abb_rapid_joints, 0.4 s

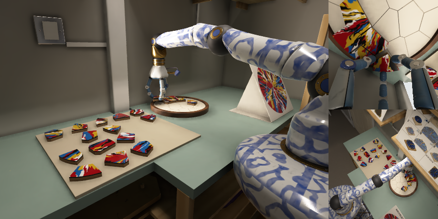R joints 14 70 32 30 -30 84 -96, 706 -71 55, 0 0 -100, -12 99 0, 42, tips 0 -28 146, 25 15 146, -26 15 146. Torso joints 522. Base. Camera 28 541 294, 68 -66 -32, -69 -72 1
MoveAbsJ [14.0,69.9,31.8,30.2,-29.9,84.1,-95.6], vmax, fine, tool0;
g_MoveTo 42.3;
Set_thumb [0.0,-28.3,146.4];
Set_index [25.2,15.1,146.1];
Set_middle [-25.8,14.9,146.1];
Set_torso [521.9];
Set_base [0.0,0.0,0.0];

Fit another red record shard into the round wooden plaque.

MoveAbsJ [14.1,70.0,31.7,30.4,-29.9,83.9,-95.2], vmax, fine, tool0;
g_MoveTo 27.8;
Set_thumb [0.0,-23.1,144.7];
Set_index [19.6,11.6,144.2];
Set_middle [-19.0,11.6,144.1];
